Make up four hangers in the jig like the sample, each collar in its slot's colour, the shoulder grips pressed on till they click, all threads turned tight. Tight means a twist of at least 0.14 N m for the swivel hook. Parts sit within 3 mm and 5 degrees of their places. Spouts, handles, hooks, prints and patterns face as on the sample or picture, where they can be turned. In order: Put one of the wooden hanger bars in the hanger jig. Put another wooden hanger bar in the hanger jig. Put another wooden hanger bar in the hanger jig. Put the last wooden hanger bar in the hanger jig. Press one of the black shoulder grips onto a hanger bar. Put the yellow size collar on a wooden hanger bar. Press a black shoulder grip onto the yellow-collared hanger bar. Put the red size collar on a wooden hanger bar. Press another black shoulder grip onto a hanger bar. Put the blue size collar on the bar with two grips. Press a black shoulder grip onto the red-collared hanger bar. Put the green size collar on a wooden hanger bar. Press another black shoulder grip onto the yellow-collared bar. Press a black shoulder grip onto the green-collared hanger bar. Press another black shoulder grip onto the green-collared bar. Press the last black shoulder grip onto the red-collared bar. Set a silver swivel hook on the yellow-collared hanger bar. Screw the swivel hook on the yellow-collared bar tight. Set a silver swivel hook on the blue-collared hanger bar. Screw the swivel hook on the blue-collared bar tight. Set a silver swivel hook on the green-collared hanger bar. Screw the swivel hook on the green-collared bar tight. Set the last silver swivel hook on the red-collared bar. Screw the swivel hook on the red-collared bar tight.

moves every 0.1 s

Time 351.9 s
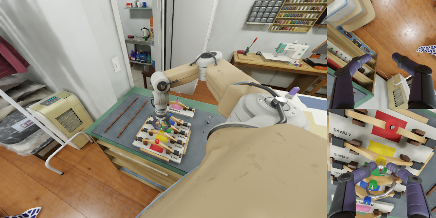C543 R500631346500600500401500511016t500484646i500516647e548540352 L394604239500600500409500458041t500529646i500471646e387518189 E452543

Rt500505500i500495500
R501499499t500499500i500495500
R501500499t500499500i500495500
R501500499500497500500t500501500i500499500
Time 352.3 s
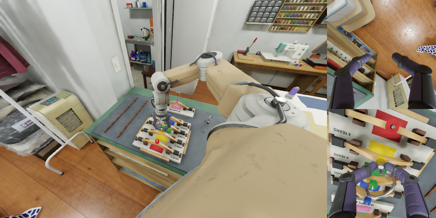C543 R500631346500600500401500511011t500484646i500512647e548540352 L394604239500600500409500458041t500529646i500471646e387518189 E452543

R501500499500483500500t500515494i500482491
R501499499500466500500t500527486i500466478e497496500
R500499499500453500500t500533480i500456466
R500498499500446500500i500457467
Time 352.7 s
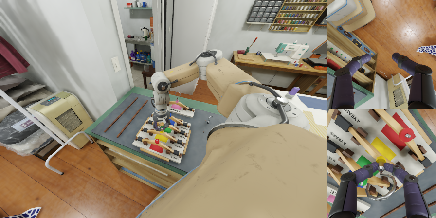C543 R500631346500600500408500462006t500488645i500510646e548539352 L394604239500600500409500458041t500529646i500471646e387518189 E452543

R500498499500443500500
R500498499500441500500e496494501
R500498499500442500500
R500498499500442500500
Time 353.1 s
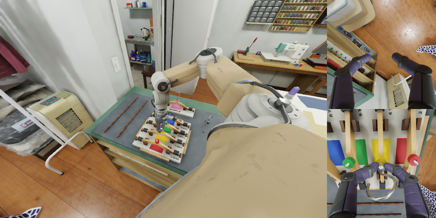C543 R500631346500600500466500406006t500488645i500510646e547537352 L394604239500600500409500458041t500529646i500471646e386518189 E452543

R499499499500442500500
R499499499501443500500e494493500
R499498499501443501500
R499498499500442501500
